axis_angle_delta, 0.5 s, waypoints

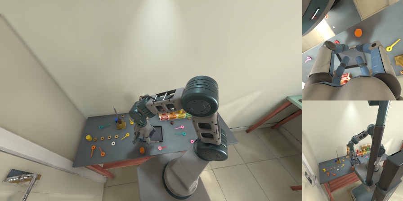R 305 112 123, -11 -9 -99, 97 22 -13, 37, tips 0 -28 157, 28 0 157, 0 28 157, -28 0 157. Base. Camera 17 145 789, 66 -16 -73, -23 -97 0

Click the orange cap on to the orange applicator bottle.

position: -3.6 3.6 -4.5; rotation: -0.12 0.35 -0.93 4.0; gripper: 3.7; thumb: 0.0 0.0 0.0; index: 0.0 0.0 0.0; middle: 0.0 0.0 0.0; ring: 0.0 0.0 0.0
base: 0.0 0.0 0.0
